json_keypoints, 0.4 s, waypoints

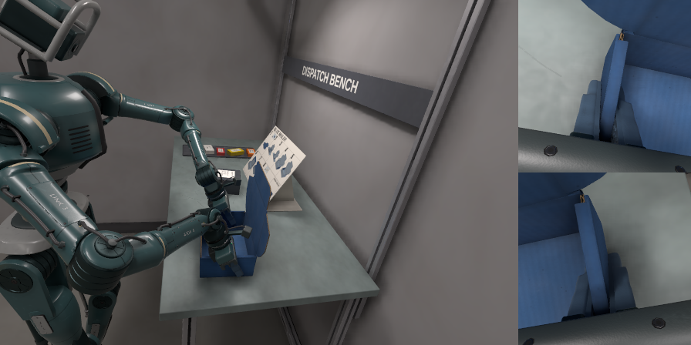R 557 -162 22, 49 0 -87, 5 -100 2, 9. L 551 78 37, 51 3 -86, 3 -100 -2, 9. Base. Camera 442 -797 648, 19 89 -41, 98 -14 14
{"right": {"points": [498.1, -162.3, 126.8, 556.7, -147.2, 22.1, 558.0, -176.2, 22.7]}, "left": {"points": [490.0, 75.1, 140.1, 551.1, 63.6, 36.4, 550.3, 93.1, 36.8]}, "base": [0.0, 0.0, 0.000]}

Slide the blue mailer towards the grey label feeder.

{"right": {"points": [496.6, -162.2, 110.4, 556.1, -154.5, 5.9, 557.0, -174.5, 6.9]}, "left": {"points": [493.5, 76.9, 111.0, 552.9, 67.9, 6.2, 552.1, 95.9, 7.1]}, "base": [-0.1, 0.1, 0.000]}
